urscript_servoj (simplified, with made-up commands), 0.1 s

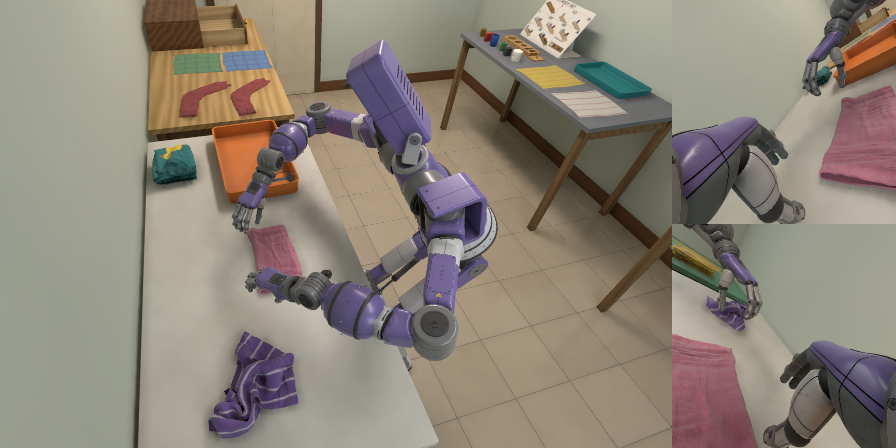R joints 95 63 -72 111 79 -32 -3, 549 -133 97, 22 25 -94, 62 71 34, 59, tips 15 10 124, 21 84 125, 4 84 125, -13 84 122. L joints 106 65 -86 113 78 -26 1, 543 135 95, 23 -25 -94, -63 70 -34, 59, tips 15 -10 124, 21 -84 125, 4 -84 125, -13 -84 122. Torso joints 344. Base. Camera 593 802 1034, -24 -66 -71, -96 29 5
right: servoj([1.6666, 1.0917, -1.2644, 1.9409, 1.3802, -0.5512, -0.0529])
right: rq_move(99)
right: set_thumb([0.015, 0.010, 0.124])
right: set_index([0.021, 0.084, 0.125])
right: set_middle([0.004, 0.084, 0.125])
right: set_ring([-0.013, 0.084, 0.122])
left: servoj([1.8520, 1.1280, -1.5057, 1.9689, 1.3654, -0.4498, 0.0203])
left: rq_move(97)
left: set_thumb([0.015, -0.010, 0.124])
left: set_index([0.021, -0.084, 0.125])
left: set_middle([0.004, -0.084, 0.125])
left: set_ring([-0.013, -0.084, 0.122])
set_torso([0.344])
set_base([0.000, 0.000, 0.0000])

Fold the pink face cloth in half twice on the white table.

right: servoj([1.6754, 1.0809, -1.2708, 1.9417, 1.4337, -0.5814, -0.1241])
right: rq_move(100)
right: set_thumb([0.015, 0.011, 0.124])
right: set_index([0.021, 0.083, 0.125])
right: set_middle([0.004, 0.083, 0.125])
right: set_ring([-0.012, 0.084, 0.121])
left: servoj([1.8650, 1.0777, -1.5093, 1.9447, 1.4140, -0.4881, -0.0389])
left: rq_move(101)
left: set_middle([0.004, -0.083, 0.125])
